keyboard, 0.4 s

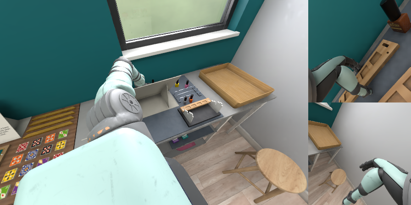R 505 110 -17, 0 100 0, 86 0 50, 81, tips 13 -10 103, 18 89 104, 3 90 105. L -186 645 703, -16 99 -6, 35 0 -94, 56, tips 13 -5 105, 18 -73 105, 3 -73 106. Base. Head 60 48. Camera 668, -4 76 64, 100 6 0

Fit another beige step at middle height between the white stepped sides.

L> x32 thumb 2 -15 0 index 0 10 0 middle 0 10 0
